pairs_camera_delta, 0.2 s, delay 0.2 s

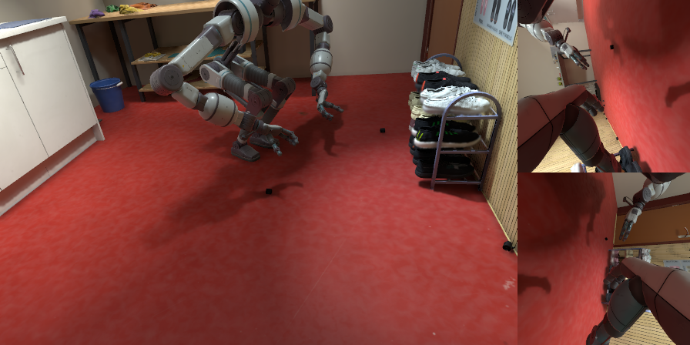R 145 -130 1871, 64 76 -11, 65 -45 61, 108, tips 21 -7 153, 30 122 155, 5 122 154. L 461 -352 2171, 72 63 -30, 65 -45 62, 108, tips 21 6 153, 30 -122 155, 6 -122 154. Base. Camera 1109, -11 -85 -51

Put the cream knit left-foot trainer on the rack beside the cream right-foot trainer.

done
